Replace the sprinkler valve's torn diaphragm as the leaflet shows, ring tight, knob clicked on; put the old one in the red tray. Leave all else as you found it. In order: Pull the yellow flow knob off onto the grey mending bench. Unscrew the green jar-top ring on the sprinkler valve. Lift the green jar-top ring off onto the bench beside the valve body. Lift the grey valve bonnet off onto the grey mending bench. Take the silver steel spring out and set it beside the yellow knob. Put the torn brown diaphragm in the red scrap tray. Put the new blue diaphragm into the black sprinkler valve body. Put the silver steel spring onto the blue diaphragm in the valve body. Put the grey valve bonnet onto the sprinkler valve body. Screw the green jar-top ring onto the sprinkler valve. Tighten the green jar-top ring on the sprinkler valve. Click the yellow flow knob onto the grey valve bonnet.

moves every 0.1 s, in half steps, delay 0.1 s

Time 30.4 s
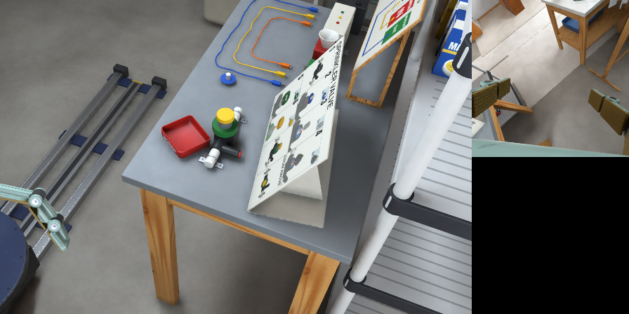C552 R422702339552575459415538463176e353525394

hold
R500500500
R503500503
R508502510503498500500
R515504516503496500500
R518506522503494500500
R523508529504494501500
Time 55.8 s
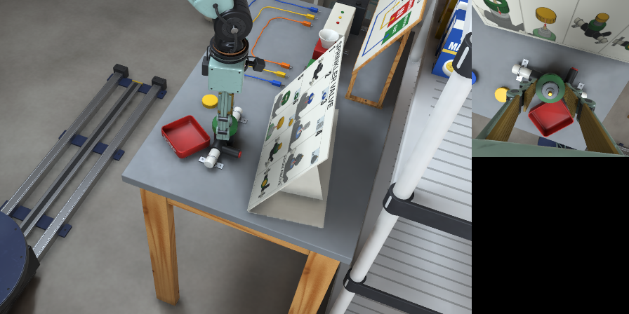C552 R508754478500600500489500401066e428584466

hold
hold
hold
R500500500500502500500
R500500500500516500500
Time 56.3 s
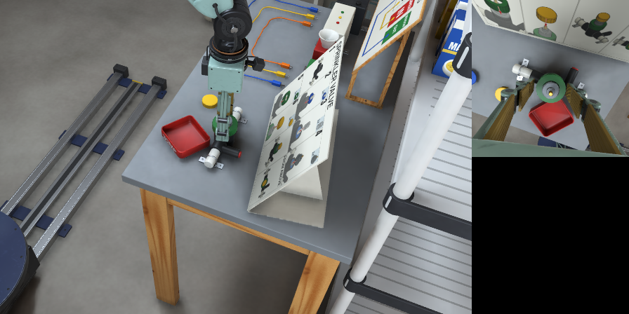C552 R508754478500600500488500401080e428583466

R500500500500536500500
R500500500500558500500
R500500500500574500500
R500500500500580500500
R500500500500580500500
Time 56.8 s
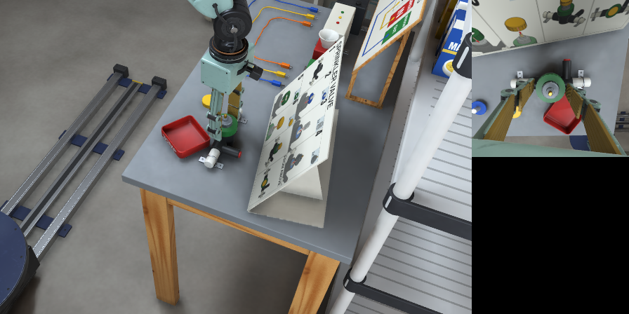C552 R508754478500600500436500423080e428583466

R500500500500580500500
R500500500500580500500
R500500500500578500500
R500500500500580500500
R500500500500580500500
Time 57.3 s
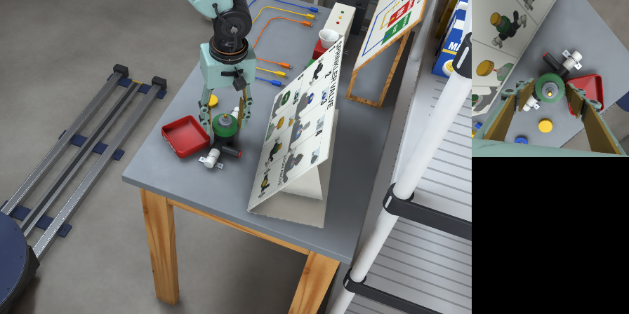C552 R508754478500600500400500491080e428583466

R500500500500580500500
R500500500500580500500
R500500500500580500500
R500500500500580500500
R500500500501578501500
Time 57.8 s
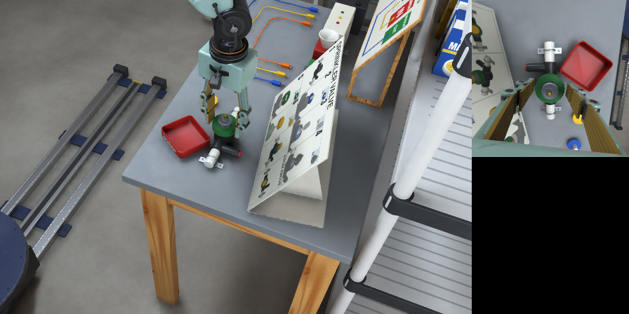C552 R508754478500600500423500564080e428583466

R500500500501578501500
R501500499500578500500
R501500501500580500500
R500500500500580500500
R500500500500578500500
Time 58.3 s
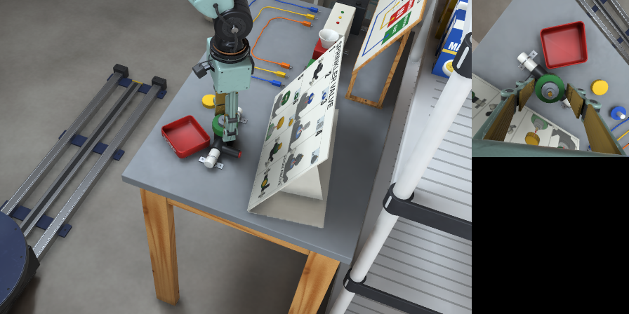C552 R508754478500600500482500598080e428584466

R500500500500580500500
R500500500500580500500
R500500500500578500500
R500500500500580500500
R500500500500580500500
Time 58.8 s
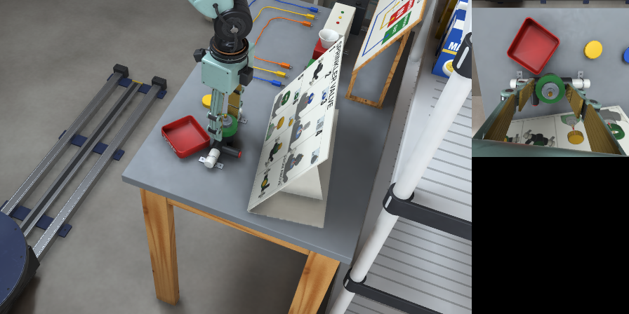C552 R508754478500600500556500583080e428584466

R500500500500580500500
R500500500500578500500
R500500500500578500500
R500500500500580500500
R500500500500580500500
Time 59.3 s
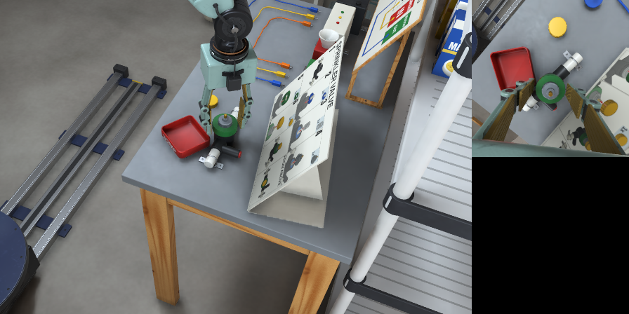C552 R508754478500600500599500511080e428584466

R500500500500580500500
R500500500500580500500
R500500500500578500500
R500500500500578500500
R500500500500578500500
